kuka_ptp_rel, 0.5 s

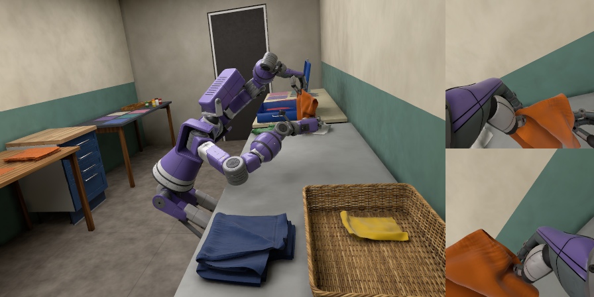R joints 103 48 -54 110 -145 29 -48, 649 -54 263, 32 95 0, 95 -32 0, 0, tips 17 44 122, 21 57 125, 4 58 125, -13 52 121. L joints 162 4 -78 65 63 -111 74, 593 7 388, 23 9 -97, -87 -43 -25, 0, tips 17 -44 122, 21 -58 125, 4 -57 124, -12 -54 121. Torso joints 255. Base. Camera 561 -1602 608, -23 93 -28, 97 20 -12

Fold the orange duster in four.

R: SET_thumb({thumb_x -0.2, thumb_y 1.5, thumb_z -0.2})
R: SET_ring({ring_x 0.0, ring_y -0.9, ring_z 0.0})
L: GRIP(0.6)
